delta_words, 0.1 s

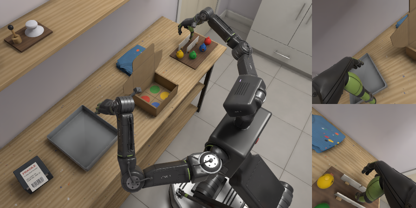R 222 1105 1321, 0 100 0, -80 0 60, 62, tips 15 8 124, 24 83 125, 6 87 125, -10 40 66, -21 39 60. L -170 1008 638, 0 100 0, 80 0 -61, 96, tips 15 12 123, 21 -106 124, 4 -106 125, -13 -107 122, -28 -104 102. Base. Camera 2015, 2 82 57, 100 -3 0

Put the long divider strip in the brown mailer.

R right 2 away 7 tipaway 0 close 20t500512500i500488500m500488500r500500500l500500500 L right 0 tipaway 0 B500500500
